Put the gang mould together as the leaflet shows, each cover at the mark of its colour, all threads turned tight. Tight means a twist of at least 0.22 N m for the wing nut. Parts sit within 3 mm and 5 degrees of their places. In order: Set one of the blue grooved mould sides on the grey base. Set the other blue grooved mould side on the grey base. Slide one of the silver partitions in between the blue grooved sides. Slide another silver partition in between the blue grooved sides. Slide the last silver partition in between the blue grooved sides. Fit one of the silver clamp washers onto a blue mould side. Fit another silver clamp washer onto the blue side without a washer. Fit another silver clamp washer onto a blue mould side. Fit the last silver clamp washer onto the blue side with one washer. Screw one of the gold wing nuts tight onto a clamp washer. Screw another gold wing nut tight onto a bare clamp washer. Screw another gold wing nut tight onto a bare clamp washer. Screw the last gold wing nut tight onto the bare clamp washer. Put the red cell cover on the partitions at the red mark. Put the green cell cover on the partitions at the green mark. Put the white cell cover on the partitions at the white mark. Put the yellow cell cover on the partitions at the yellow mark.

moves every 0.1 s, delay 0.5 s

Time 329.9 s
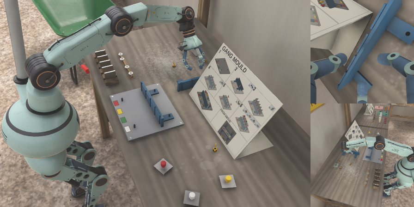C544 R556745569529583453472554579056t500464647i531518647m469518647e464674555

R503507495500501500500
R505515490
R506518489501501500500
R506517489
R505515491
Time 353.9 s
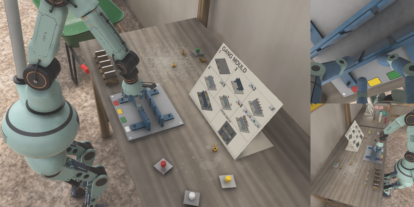C544 R482745513510598518435520427040t500475647i527518648m477513647e422619514

R466501551495470501500
R466501551495470502500
R467501549495471502500
R471501543496475502500i501500500
R477502536498480502500
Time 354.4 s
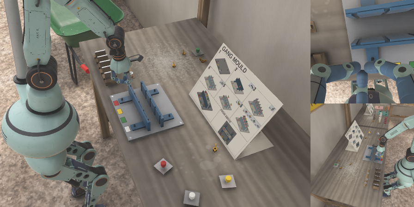C544 R466739538506599509478510403011t500485643i513507642m491505642e404614519

R485507523499487502500
R493510510500494502500
R498507503
hold
R500501500
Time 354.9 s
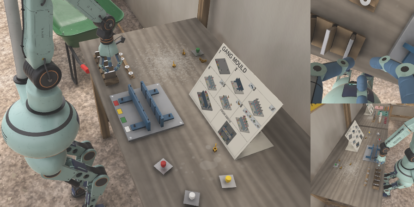C544 R449739563502600500529500404029t500477646i520511647m480511646e403614521

hold
R500502501
R502510502
R503520503500501500500t500505500i496498500m504498500
R502523502
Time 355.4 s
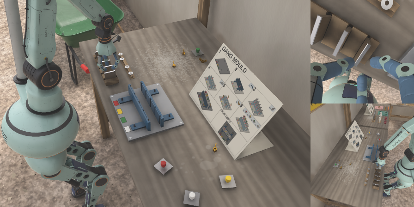C544 R446742568500600500537500407030t500477646i520511647m480511646e407615525

R501520501t500505500i496498500m504498500
R500512500t500504500i496498500m504498500
Rt500503499i495497498m504498498
Rt500501500i498499500m502499500
R500500500t500504499i495497498m505497498
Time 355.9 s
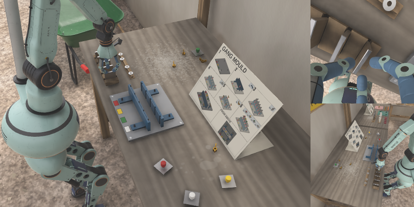C544 R447748569500600500536500407026t500480646i518511647m482510646e410616528

Rt500509496i489493494m511494495
Rt500514493i483490489m517490490
Ri487491491m513491491
Rt500514493i489491492m511492492
Ri489492493
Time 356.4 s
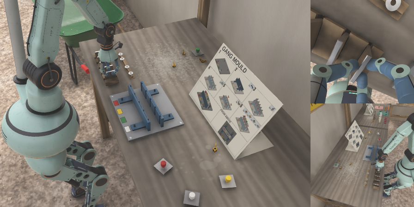C544 R447753569500600500536500407015t500484646i513508646m486508646e414618532

Rm510492493
hold
hold
R500488500
R500473499
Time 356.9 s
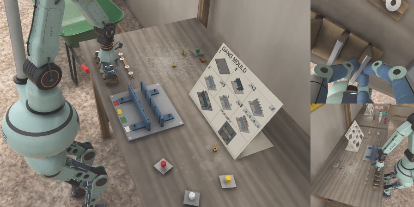C544 R447753569500600500536500407004t500487646i506506643m494506643e414618532

R503459495
R508452489
R518460474
R529475459
R535489452
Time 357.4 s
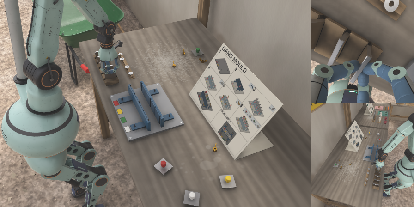C544 R447749569500600500536500407004t500487646i506506643m494506643e413617531

R536498449
R535502448499500499500
R536503448
R537503447
R537503448
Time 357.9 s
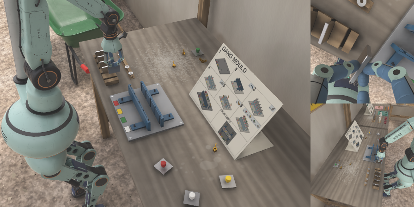C544 R456730555500600501536501407004t500487646i506506643m494506643e400613518

R536503448
R536503448
R537503447
R536503448
R533503452499501499500
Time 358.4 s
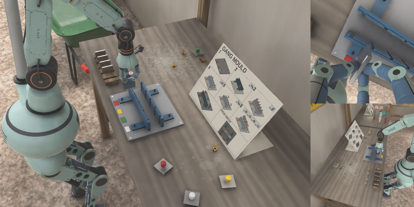C544 R476731526500600501536501407004t500487646i505506643m494506643e406614519

R527504460
R519506473
R510508486
R504505495
hold
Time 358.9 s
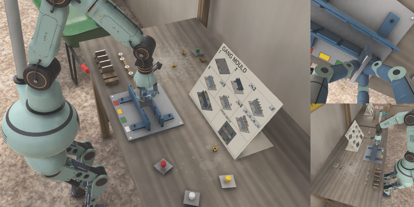C544 R495732497500600501536501407004t500487646i505506643m494506643e423619514

R500500500
hold
hold
R500501500501499500500
R501502499503499501500
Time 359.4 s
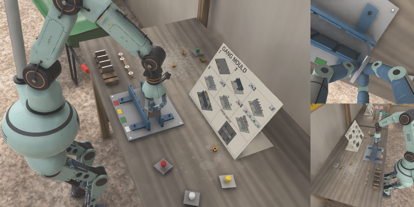C544 R502735487501600500536500407004t500487646i505506643m494506643e432623509

R501502499503499501500
R501503500502499501500
R501504500502499501500
R501505499502500501500
R501506499
R500508500
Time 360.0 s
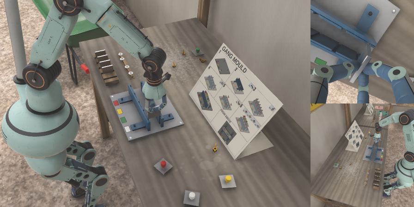C544 R502736487500600503537502407004t500487646i505506643m494506643e433624508

R499514501
R500520501
R500521500
R500520500
R500515500
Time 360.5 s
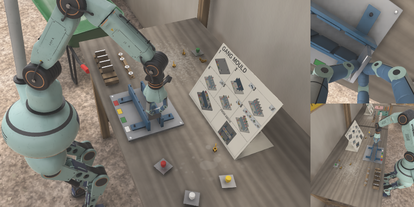C544 R503739487499600505537505407004t500487646i505506643m494506643e436626507

R500510500
R500504500
hold
hold
R500501501t500507497i495495497m505496497
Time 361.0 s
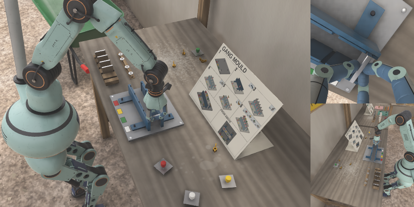C544 R503749487499600505537505407004t500487646i505506643m494506643e441629505

Rt500499500i499500500m501500500
Rt500498500i502501500m498501500
R500502500
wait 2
R499490501
R498478503t500494500i508503501m493502501
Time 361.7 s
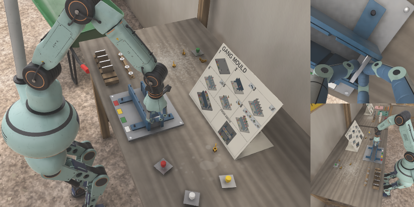C544 R503751487499600505537505407005t500486646i506507644m493507644e442630505

R492471512t500493500i511504502m490503502
R483472524i510503503m491504503
R474482537i507502502m494503502
R469494546499499500500
R466499549t500499501i502501501m498501501
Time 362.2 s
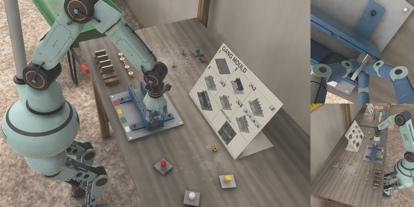C544 R503748487499600505537505407009t500484646i507508643m492507643e442629505

R467500549
R467501549500501501500
R466501549499501501500
R466501550499500500500
R466501550
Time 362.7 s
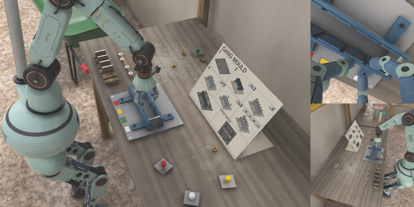C544 R490739505500600504538504408028t500478646i519511646m482511646e427621514

R466501549
R466501549500500500500
R468500549
R468500550
R467501550500500501500
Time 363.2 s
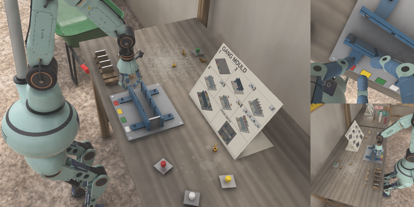C544 R472739533500600502537502407030t500477647i520512647m481512647e412616520

R467501549
R472501542500500500500
R477502534
R486506522
R494510511
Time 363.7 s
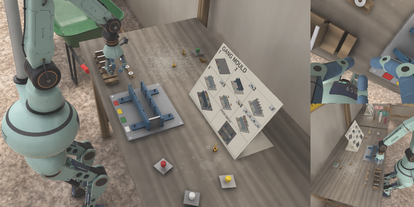C544 R454739560500600501537500407030t500477647i520512647m481512647e405614522

R499508504
hold
hold
hold
R502510501500501500500
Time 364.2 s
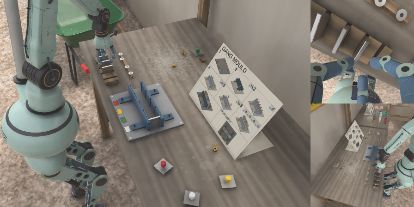C544 R441741578501600500537499407030t500477647i520512647m481512647e407615528

R504521503t500506500i496497500m504497500
R503523503500501500500
R501520501t500506500i496497500m504497500
R499511499t500502499i498499499m502499499
R499504499t500506498i493496497m507496497
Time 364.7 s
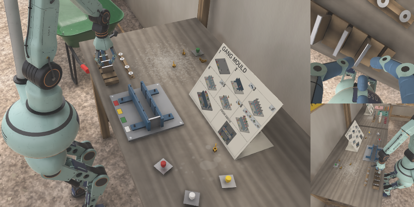C544 R441743579500600500537500407030t500477647i520512647m481512647e408616529

Rt500501500i498499500m502499500
Rt500503499i496498499m504497499
Rt500508496i491494495m509494495
Rt500514493i485491490m515490490
Rt500513493
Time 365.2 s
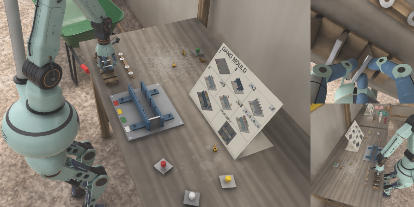C544 R442753580500600500536500407018t500484646i515509646m485509646e414619537

Rt500515492i492492494m509492494
Ri493492496m508492495
hold
Ri493491495m507491494
hold
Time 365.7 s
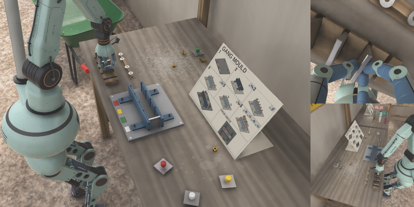C544 R442753580500600500536500407004t500487646i506506642m494506643e414619537

R500498501
R500487501
R501474499t500515492i494490495m506490494
R503460495t500514493i490492493m510492493
R507453490
R518462475
R529475460501500501500
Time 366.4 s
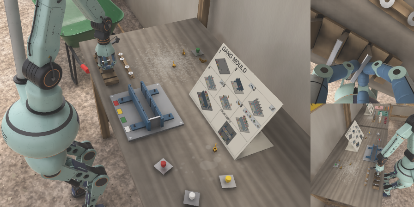C544 R442752580500600500536500407004t500487646i506506643m494506643e414619537

R535488452
R536497449
R536502448500500500500
R535503449500499500500
R537503448500499500500
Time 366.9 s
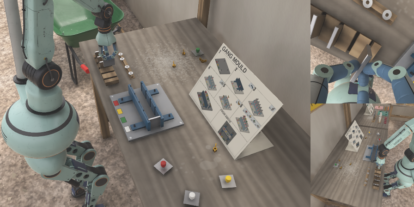C544 R448732572500600501536501407004t500487646i506506643m494506643e404614522

R537503449500500500500
R536503449500500500500
R537503448
R536503449500500500500
R535503450
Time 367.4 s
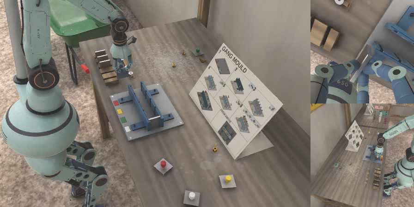C544 R467730544499600504537504407004t500487646i506506643m494506643e403613519

R533503453500499499500
R528504461
R518506475500500500500
R509508487
R504506494
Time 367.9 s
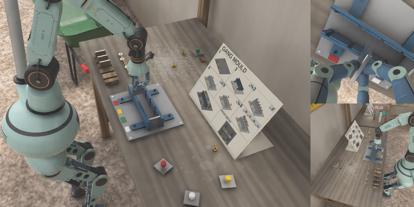C544 R487732515498600505537506407004t500487646i506506643m494506643e416617518

hold
hold
hold
R499505501500500499500
R498509501
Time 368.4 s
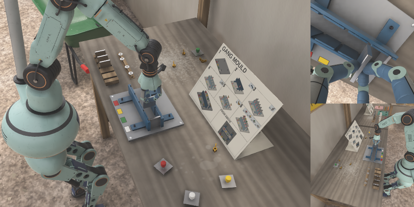C544 R497735500498600506537507407004t500487646i506506643m494506643e429621512

R499509500500501499500
R500509500
R500514500
R500519501
R500521501
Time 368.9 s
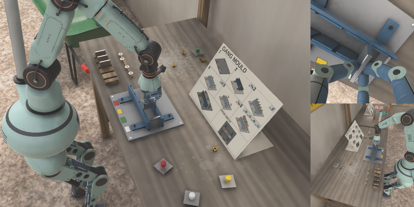C544 R497736500499600506537506407004t500487646i506506643m494506643e429622512

R500521500
R499516500
R499510500
hold
R500501501
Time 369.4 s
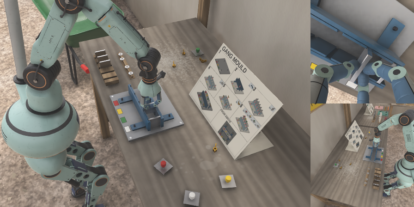C544 R497745500500600506537506407004t500487646i506506643m494506643e433624512

hold
hold
R500502500t500510495i493494495m508494495
Rt500504498i497498498m503498498
Rt500499500i501501500m499501500
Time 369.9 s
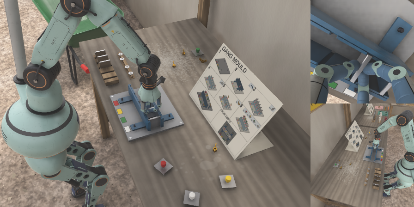C544 R497751500500600506537505407004t500487646i506506643m494506643e438626511

Rt500498500i501501500m498501500
hold
R499502500
R499500500
R499491500
R498480502t500495500i505502501m492503502
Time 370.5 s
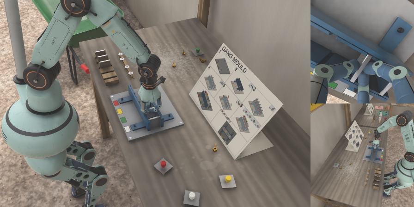C544 R497751500500600505537505407006t500486646i507507643m494506643e438627511

R492473512t500493500i509503502m489504502
R484472523i510503502m490504502
R476482535499499500500i507502502m494502502
R470493545i504501501
R467499548i503501501m498500501
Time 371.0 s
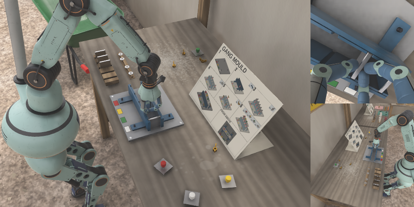C544 R497748500500600506537505407009t500484646i508508644m492507643e437626511

R467500548500500500500
R467501548499500500500t500499500
R467501548
R467501548500500501500
R467501549
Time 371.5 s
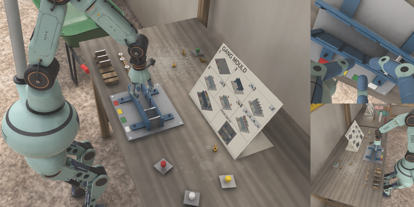C544 R485739518500600505537504407028t500478646i518511646m481511646e422618517

R467501549500500501500
R467500549500500500500
R467500549500500500500
R467501549
R467501549500500501500
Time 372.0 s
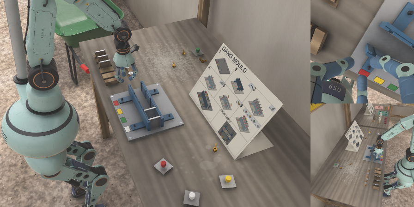C544 R467739545500600502537502407030t500477646i520512646m480511646e410615521

R469501547
R473501541500500501500
R478502534
R487506521
R494510510
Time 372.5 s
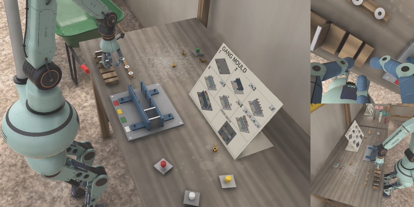C544 R449739572501600501537501407030t500477646i520512647m480511646e407615525

R498508503
R500503501500500500500
hold
R500500500
R500502500
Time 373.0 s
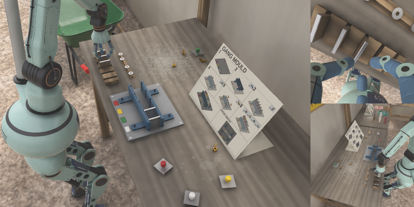C544 R437741590500600500537500407030t500477646i520512647m480511646e409617533

R502510502500501500500
R503520503500502500500t500504500i496498500m504498500
R502523503
R501520501t500504500i496497500m504498500
R500511500t500504500i496497500m504498500
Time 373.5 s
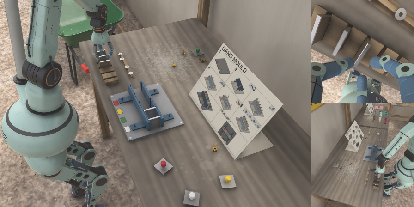C544 R437743590500600500537500407030t500477646i520512647m480511646e410618535

R500503500t500504500i497498500
R500500500t500503499i495497498m505497498
Rt500503501i496498500m504498500
R500500500t500503500i496498500m504498500
Rt500498501m503498501
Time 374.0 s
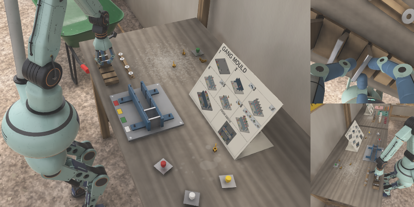C544 R438752591500600500536500407021t500481646i516509647m484509647e414621542

Rt500498500i496497500m498500500
Ri496497500
Ri496497500
Ri495497499
Rt500507498i494496496m507496497
